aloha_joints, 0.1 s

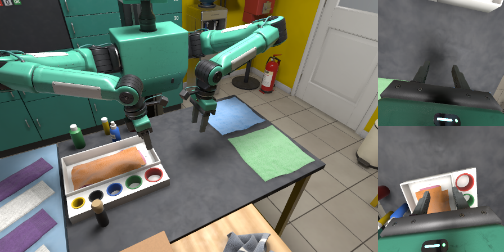R joints 116 49 -110 115 -71 76 -27, 517 -194 129, 0 14 -99, 100 -3 0, 54. L joints 113 24 -105 106 -70 71 -14, 518 13 131, 0 -15 -99, -100 1 0, 54. Torso joints 503. Base. Camera 1124 -344 667, -70 37 -61, 46 89 1
[1.964, 0.421, -1.835, 1.849, -1.214, 1.243, -0.241, 0.49, 2.026, 0.849, -1.926, 2.003, -1.241, 1.323, -0.473, 0.49, 0.503, 0.000, 0.000, 0.000]

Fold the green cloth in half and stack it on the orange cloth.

[1.967, 0.526, -1.853, 1.858, -1.215, 1.266, -0.346, 0.51, 2.005, 0.718, -1.910, 1.936, -1.225, 1.293, -0.420, 0.51, 0.502, 0.000, 0.000, 0.000]
